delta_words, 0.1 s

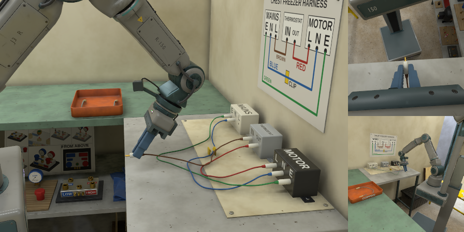R -89 380 830, -53 84 -10, -16 1 99, 10. Camera 444, 0 33 95, 100 0 0

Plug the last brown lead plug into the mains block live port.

R right 1 up 31 away 7 cw 10 close 10
